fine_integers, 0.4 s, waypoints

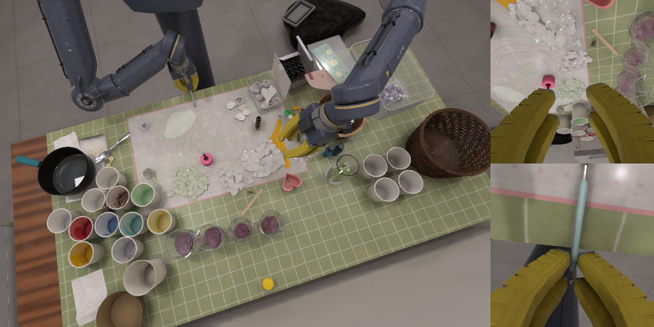R 166 -3 1, 0 0 -100, 26 -97 0, 5. L 550 340 258, 8 -47 -88, 99 16 0, 31. Camera 795 225 931, -29 -1 -96, 5 100 -3
16584,-319,86,-31132,-4053,-13,481,54989,34042,25781,17642,20843,-4479,3107

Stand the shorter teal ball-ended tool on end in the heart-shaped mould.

17983,85,3297,-31142,-3913,13,3,54990,34051,25778,17640,20843,-4480,3021
